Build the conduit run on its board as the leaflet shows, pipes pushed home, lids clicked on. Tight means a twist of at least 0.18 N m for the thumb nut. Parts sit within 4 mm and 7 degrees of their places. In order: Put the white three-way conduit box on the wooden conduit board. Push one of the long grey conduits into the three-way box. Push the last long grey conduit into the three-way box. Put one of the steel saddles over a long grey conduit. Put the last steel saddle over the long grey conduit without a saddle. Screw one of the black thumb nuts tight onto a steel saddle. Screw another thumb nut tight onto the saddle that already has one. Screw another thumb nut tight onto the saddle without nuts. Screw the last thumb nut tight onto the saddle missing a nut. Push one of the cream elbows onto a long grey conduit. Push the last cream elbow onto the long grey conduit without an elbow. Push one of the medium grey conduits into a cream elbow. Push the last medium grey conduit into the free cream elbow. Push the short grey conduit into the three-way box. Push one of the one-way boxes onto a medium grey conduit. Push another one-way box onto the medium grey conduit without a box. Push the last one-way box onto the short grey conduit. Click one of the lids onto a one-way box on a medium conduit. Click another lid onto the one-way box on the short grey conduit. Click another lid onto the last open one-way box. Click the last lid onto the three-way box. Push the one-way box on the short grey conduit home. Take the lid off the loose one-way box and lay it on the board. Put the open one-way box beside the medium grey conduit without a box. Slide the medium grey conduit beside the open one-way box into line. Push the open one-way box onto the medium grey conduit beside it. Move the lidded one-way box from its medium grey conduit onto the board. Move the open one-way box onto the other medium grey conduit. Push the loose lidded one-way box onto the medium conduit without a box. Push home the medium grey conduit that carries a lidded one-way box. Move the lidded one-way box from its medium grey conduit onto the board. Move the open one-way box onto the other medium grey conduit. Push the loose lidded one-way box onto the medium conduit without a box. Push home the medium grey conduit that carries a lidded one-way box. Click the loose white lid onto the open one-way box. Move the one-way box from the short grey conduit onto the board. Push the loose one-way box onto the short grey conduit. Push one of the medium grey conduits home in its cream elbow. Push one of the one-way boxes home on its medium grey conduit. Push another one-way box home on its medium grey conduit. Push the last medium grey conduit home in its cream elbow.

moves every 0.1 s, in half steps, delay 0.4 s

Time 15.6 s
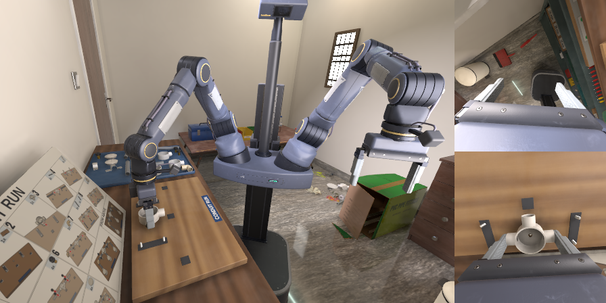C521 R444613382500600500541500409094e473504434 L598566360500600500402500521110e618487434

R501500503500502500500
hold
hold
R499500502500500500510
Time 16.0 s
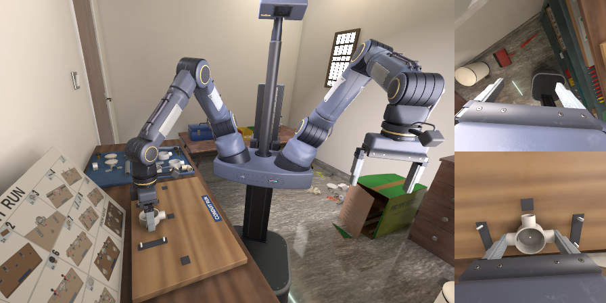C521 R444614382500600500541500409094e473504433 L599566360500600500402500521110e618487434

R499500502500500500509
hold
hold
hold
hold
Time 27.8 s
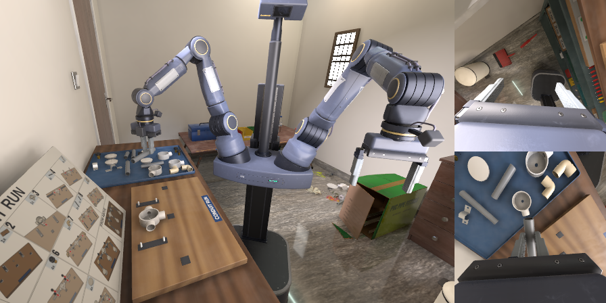C521 R421589452500600500598500478019e467482494 L598566360500600500402500521110e618487433

hold
hold
R501500503
hold
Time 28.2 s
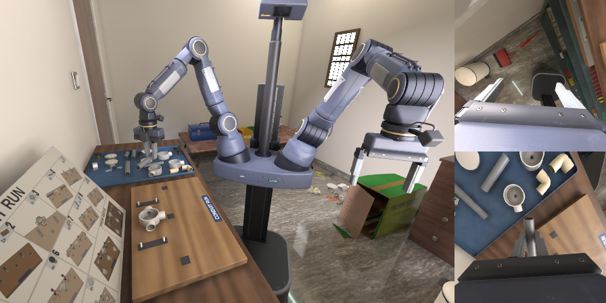C521 R425591448500600500598500483019e466483493 L598566360500600500402500521110e618487433

R503500499500504500500 L495502504500502500460
R504500488500520500500 L473510513495506502460
R506500476500540500500 L446518521489510503460
R508502468500556500500 L422524531485516503460
R510502460498566499500 L408528536482520504460
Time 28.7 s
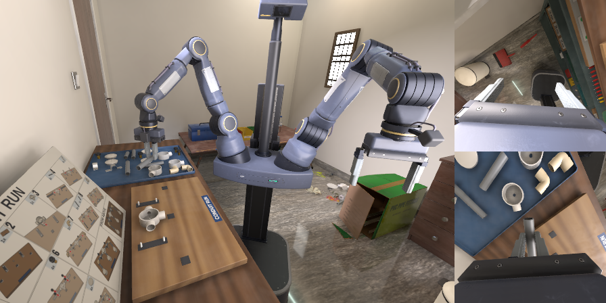C521 R425591448500600500598500481019e465483493 L598566360500600500402500522110e618487433

R511504458498570499500 L402530538483520507460
R511504458500572500500 L402532538482520508460
R511504458500572500500 L402532538482520508460
R510502460499570502500 L402530538484520509460
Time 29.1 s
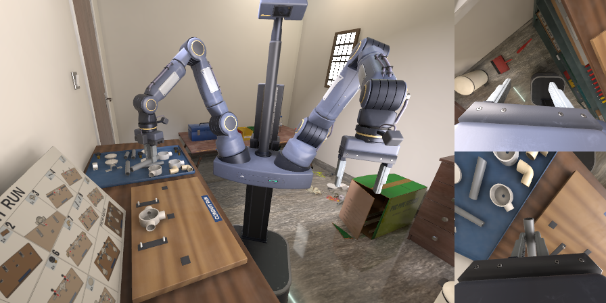C521 R426592441500600500584500446019e463484490 L582571366497599490405501533070e617485438

R510502460499570502500 L402530538484520509460
R513502459500572500500 L402530538483520511472
R511504458498572499500 L402530538484520512500
R511504458498570499500 L402530538484520512500
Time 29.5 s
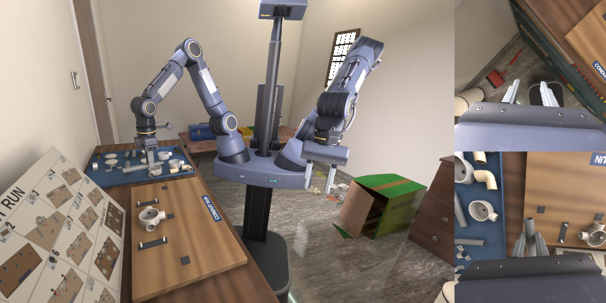C521 R428593432500600500544500410019e460486484 L561578374489597478411500547028e613483438

R511502458500570500500 L404530539484520512500
R513502459500572500500e492510468 L403530541484520512500
R511502458499572502500 L401530540486520513500
R510502460500568500500 L404528539486518513500
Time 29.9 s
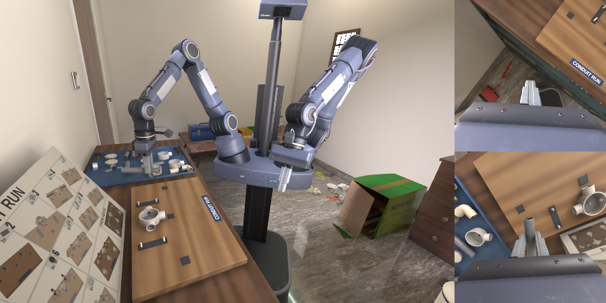C521 R430594422500600500493500400019e458488478 L539585383477592469420500559000e604483435

R513502464500562500500 L415526536487516511500
R509502471500552500500 L426522531490514510500e401506544
R507502474499546502500 L436520526493514510500e388512571
R508502477499542502500 L437524527493514510500e363524605
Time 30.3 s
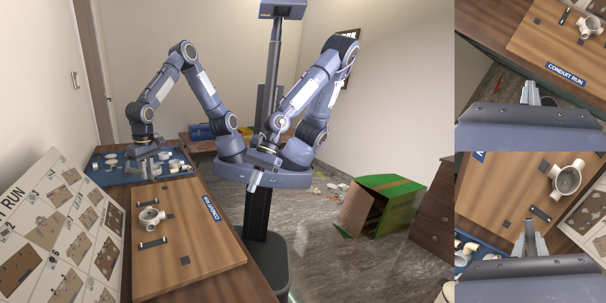C521 R432595413500600500443500418019e457489471 L518592391464586464429500571000e586483436

R508502481500536500500 L437520525492512511500e368542613
R507514483500530500500 L437530523493510510500
R507540488500522500500 L452550508493508508500
R504556493500514500500 L470564497
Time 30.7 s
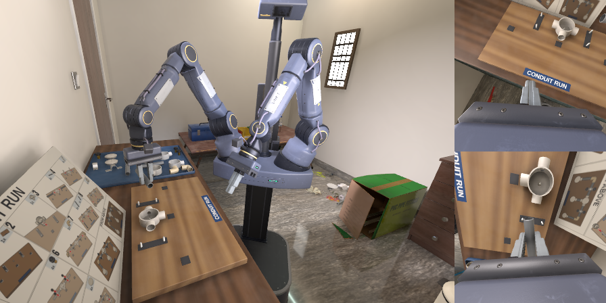C521 R433596407500600500418500443019e458491465 L502598398454581463437500578000e561486452

R504546497 L484558496
R504526502 L494540499
R503512504 L502524501e471532507
L504514502e482520508
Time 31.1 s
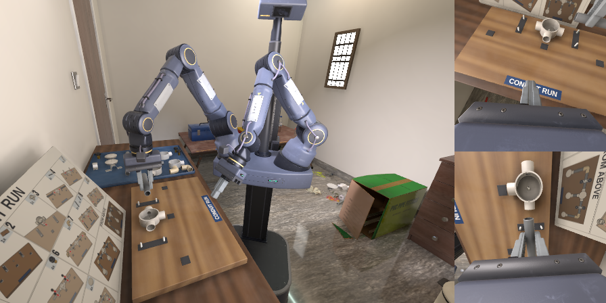C521 R434605403500600501409501459019e457494458 L491610400448577463442500581000e538500466

R502500501 L504510502e489514503
L507510504e491512504
L509516505e489514503
L512522507e488516501
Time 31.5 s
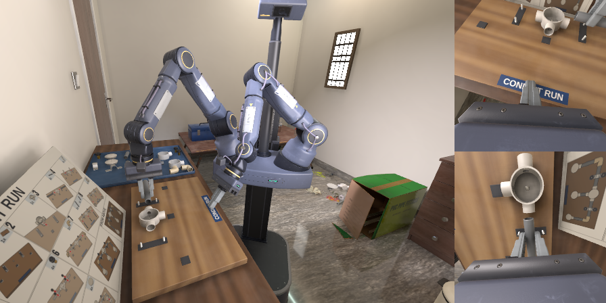C521 R434608404500600500409500459019e457496456 L490615400448577463442500581000e532507468

L516526509e487518500
L518530510e488518498
L519532510e489516494
L519534510e491514491
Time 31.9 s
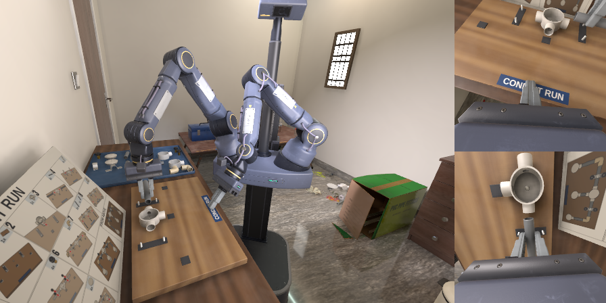C521 R434608404500600500409500459019e456496456 L490615400446575462442500581000e530509469

L519534510505500491500e492510489
hold
hold
hold
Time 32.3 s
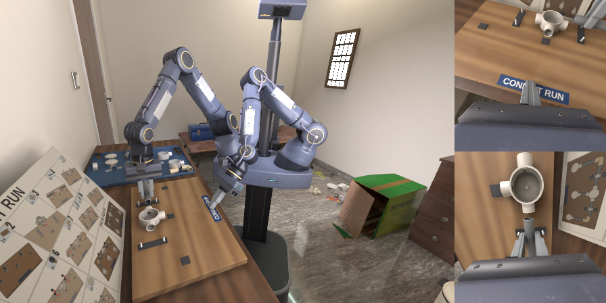C521 R434608404500600500409500459019e456496456 L490615400444573461442499582000e529510471

hold
hold
R504496502
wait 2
R502496501
hold
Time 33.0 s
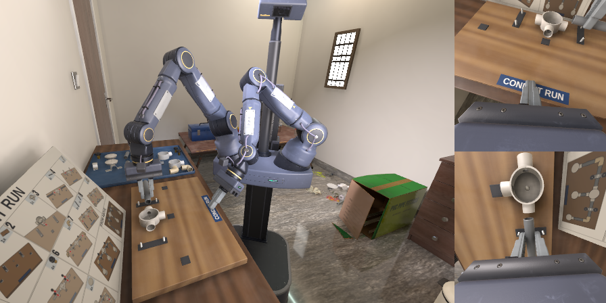C521 R434608404500600500409500459019e456496456 L490615400444573461442499582000e529511471

R503504499
R501522498
R502532496
R507526492
R509512487
R511502483
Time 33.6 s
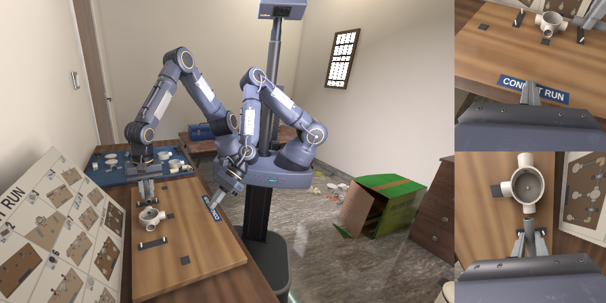C521 R434611403500600500409501459019e456497455 L490615400444573461442499582000e529511471

R512498482
R513496475
R515496472
R518496471
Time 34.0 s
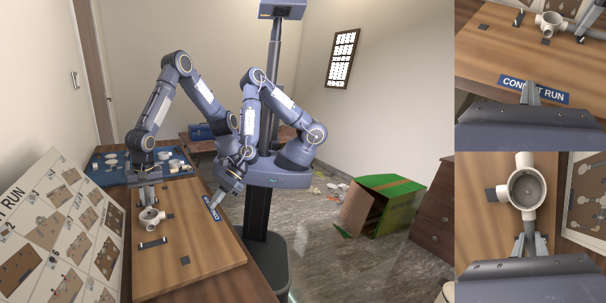C521 R436614401500600501409500459019e456499451 L490615400444573461442499582000e529511471

R516496475496500500500
R513496480
hold
R513496480
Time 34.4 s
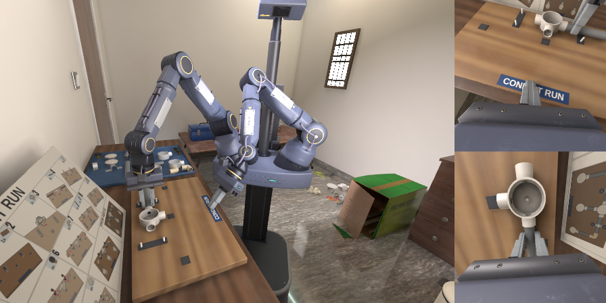C521 R437614398500600502409501459019e457500448 L490615400444573461442500581000e529511471

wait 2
R507498490
R504498500
R502500505
R501500507
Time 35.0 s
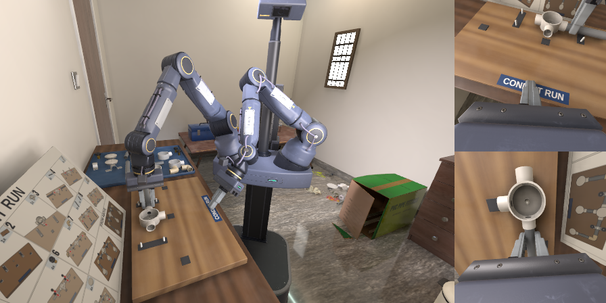C521 R437614398499600502408500460019e457500448 L490615400444573460442500581000e529511471

R501498507
hold
R500498504
hold
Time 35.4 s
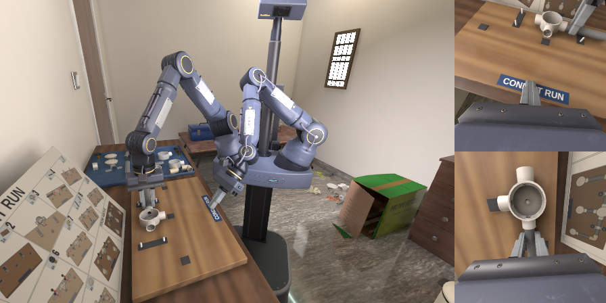C521 R437614398500600500409500459019e457500449 L490615400444573461442499582000e529511471

hold
R503498504
R504498502500500500510
R504496502500500500507
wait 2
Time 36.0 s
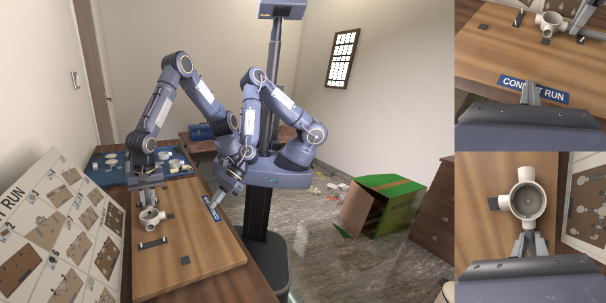C521 R437614398500600499409500459019e457500450 L490615400444573461442499582000e529511471

R502498501
hold
R502494501
R502468501
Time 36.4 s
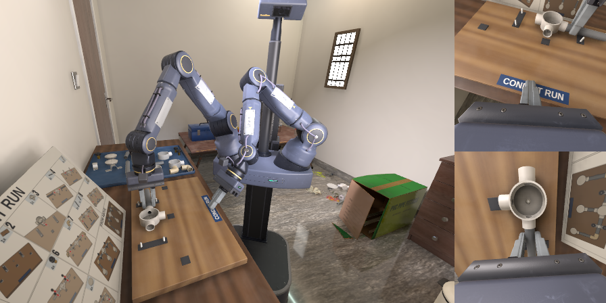C521 R437614398500600499409500459026e457499450 L490615400444573461442499582000e529511471

R500442504500500500507e504478534
R489436521
R471444541
R454464564
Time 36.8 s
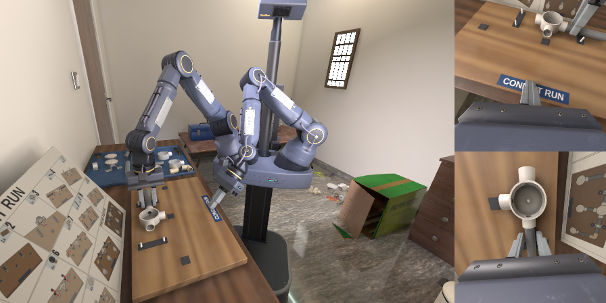C521 R437610398500600499409500459026e457498451 L490615400444573461442499582000e529511471

R443484580
R437492591
R436494588
R434494592
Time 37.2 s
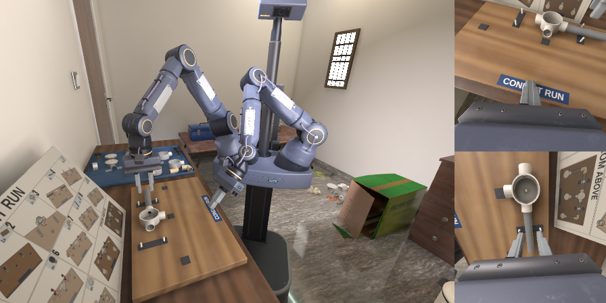C521 R431600406500600499409500459033e457493462 L490615400444573461442499582000e529511471

R435494590
R437494591
R439494587
R436494588
